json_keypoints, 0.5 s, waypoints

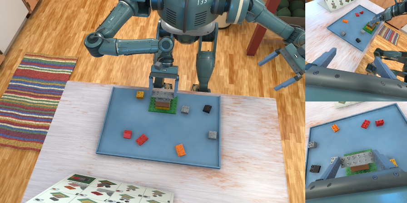R 448 -55 863, 67 2 -74, 3 -100 0, 95. L 380 348 977, 33 -69 -64, -90 -44 1, 110. Base. Camera 974 49 1735, -48 -14 -87, -18 98 -6
{"right": {"points": [368.1, -57.1, 951.8, 446.6, 2.3, 862.3, 450.2, -112.3, 862.8]}, "left": {"points": [340.8, 431.3, 1054.2, 321.9, 319.9, 977.8, 438.8, 376.6, 976.6]}, "base": [0.0, 0.0, 0.000]}

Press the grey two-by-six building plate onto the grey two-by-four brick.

{"right": {"points": [369.0, -57.9, 945.7, 447.3, -3.1, 856.2, 450.9, -107.7, 856.5]}, "left": {"points": [340.9, 430.9, 1054.5, 322.0, 319.4, 978.1, 439.0, 376.1, 977.0]}, "base": [-0.2, 0.0, 0.000]}
